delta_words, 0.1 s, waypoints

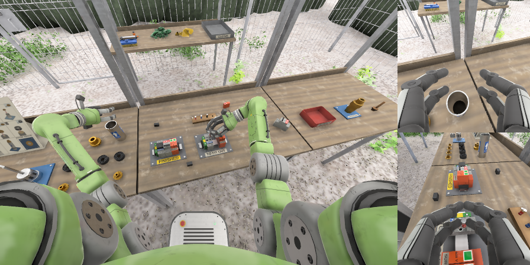R 62 587 427, -80 57 -15, -19 0 98, 0, tips 18 -6 146, 18 7 146, -18 10 147, -18 -12 147. L -466 495 481, 6 57 82, 100 1 -8, 54, tips 18 35 147, 18 -35 146, -18 -35 146, -18 35 147. Base. Head 0 54. Camera 708, 0 81 58, 100 0 0

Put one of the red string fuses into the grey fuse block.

R left 2 down 10 near 8 tipnear 1 ccw 3t500502499i500497499m500493498r500507498 L right 0 open 1t500500500i500500500m500501500r500501500 B500500500 E496500
